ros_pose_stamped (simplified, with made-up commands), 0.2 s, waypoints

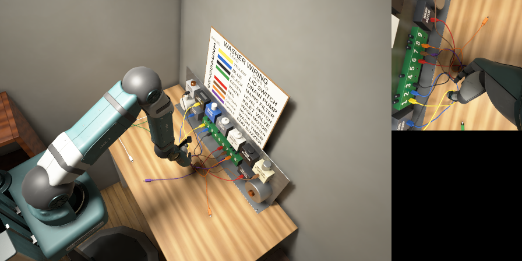R 567 20 122, 72 47 -50, -13 -62 -77, 15, tips 15 26 124, 15 67 125, 6 44 74. Base. Camera 110 -425 1134, 44 40 -80, 73 -68 7
pose: {position: {x: 0.5674, y: 0.0201, z: 0.1216}, orientation: {x: -0.837, y: 0.223, z: -0.333, w: 0.372}}
gripper: {position: 0.0151}
thumb: {thumb_x: 0.0149, thumb_y: 0.0255, thumb_z: 0.1241}
index: {index_x: 0.0154, index_y: 0.0674, index_z: 0.1254}
middle: {middle_x: 0.0064, middle_y: 0.0439, middle_z: 0.0743}
base: {forward: 0.0000, left: 0.0000, turn_left: 0.000}

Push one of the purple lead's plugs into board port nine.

pose: {position: {x: 0.5622, y: 0.0221, z: 0.1233}, orientation: {x: -0.851, y: 0.182, z: -0.330, w: 0.366}}
gripper: {position: 0.0155}
thumb: {thumb_x: 0.0150, thumb_y: 0.0253, thumb_z: 0.1241}
index: {index_x: 0.0146, index_y: 0.0678, index_z: 0.1255}
middle: {middle_x: 0.0057, middle_y: 0.0433, middle_z: 0.0747}
